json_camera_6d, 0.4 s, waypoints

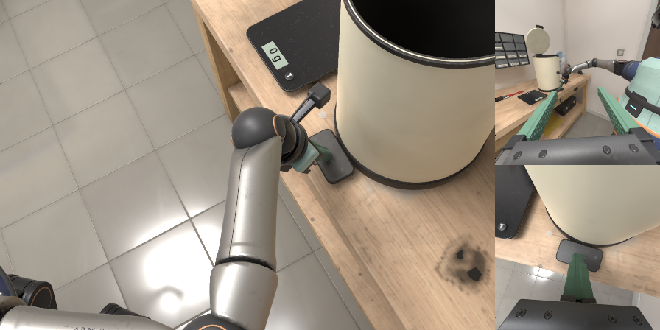R 124 -19 900, 48 9 87, 59 70 -40, 0. L -543 -259 765, 86 44 -25, -50 77 -40, 80. Camera 846, -12 -42 -90
{"right": {"position": [0.124, -0.019, 0.900], "rotation": [0.645, -0.710, -0.283, 0.591, 0.698, -0.405], "gripper": 0.000}, "left": {"position": [-0.543, -0.259, 0.765], "rotation": [-0.014, -0.469, -0.883, -0.505, 0.766, -0.398], "gripper": 0.080}}

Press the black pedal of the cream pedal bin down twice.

{"right": {"position": [0.122, -0.023, 0.890], "rotation": [0.651, -0.711, -0.267, 0.592, 0.696, -0.406], "gripper": 0.000}, "left": {"position": [-0.541, -0.260, 0.765], "rotation": [-0.013, -0.469, -0.883, -0.505, 0.765, -0.399], "gripper": 0.080}}
